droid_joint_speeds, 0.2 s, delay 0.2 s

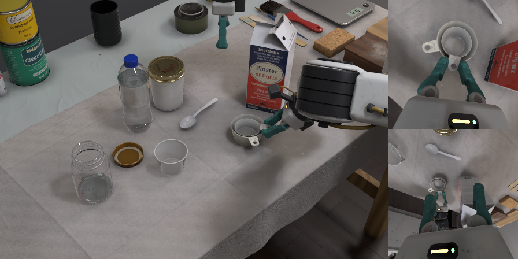R joints 7 31 0 95 0 53 -7, 501 -235 1129, 0 0 -100, 0 -100 0, 72. L joints -3 85 54 110 41 -72 124, 384 -131 943, 64 -11 -76, -17 -99 0, 18. Torso joints 820. Camera 478 739 1770, 7 -72 -70, -100 -8 -1

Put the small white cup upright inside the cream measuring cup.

[0.00, 0.00, 0.00, 0.00, 0.00, 0.00, 0.00, 0.00, 0.00, 0.00, 0.00, 0.00, 0.00, 0.00, 0.00, 0.49, 0.000]
